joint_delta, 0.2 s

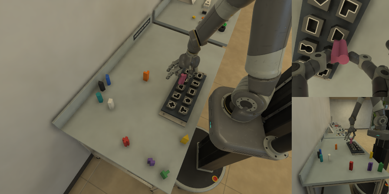R joints 29 18 -23 140 10 28 -76, 281 -266 156, 1 0 -100, 100 4 1, 28, tips 0 -27 175, 30 94 176, 0 24 177, -30 94 176. Torso joints 882. Base. Camera 417 410 927, 7 -52 -85, -98 -19 3

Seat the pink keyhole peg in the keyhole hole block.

R551493464519508491503485t500514495i500500500m500480492r500500500 B500500500
